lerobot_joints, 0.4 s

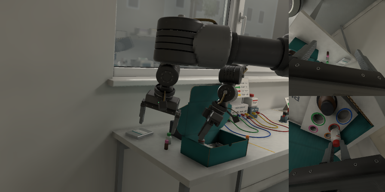R joints 96 5 -117 105 -51 -23 152, 513 10 900, 34 24 -91, -56 83 1, 18. L joints 94 44 -96 105 -69 -6 82, 572 257 978, 26 -19 -95, 91 39 17, 110. Torso joints 762. Base. Camera 57 988 1248, 61 -77 -18, -77 -63 7
{"right_j1.pos": 95.8, "right_j2.pos": 4.7, "right_j3.pos": -116.9, "right_j4.pos": 105.2, "right_j5.pos": -51.4, "right_j6.pos": -22.9, "right_j7.pos": 152.1, "right_grip.pos": 16, "left_j1.pos": 94.2, "left_j2.pos": 44.2, "left_j3.pos": -96.3, "left_j4.pos": 104.8, "left_j5.pos": -68.7, "left_j6.pos": -5.6, "left_j7.pos": 81.9, "left_grip.pos": 100, "t1.pos": 761.9, "forward.pos": 0.0, "left.pos": 0.0, "turn_left.pos": 0.0}

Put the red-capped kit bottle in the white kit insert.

{"right_j1.pos": 95.2, "right_j2.pos": 4.6, "right_j3.pos": -117.2, "right_j4.pos": 104.7, "right_j5.pos": -51.1, "right_j6.pos": -23.2, "right_j7.pos": 151.4, "right_grip.pos": 12, "left_j1.pos": 94.2, "left_j2.pos": 44.2, "left_j3.pos": -96.3, "left_j4.pos": 104.8, "left_j5.pos": -68.7, "left_j6.pos": -5.6, "left_j7.pos": 81.9, "left_grip.pos": 100, "t1.pos": 761.9, "forward.pos": 0.0, "left.pos": 0.0, "turn_left.pos": 0.0}
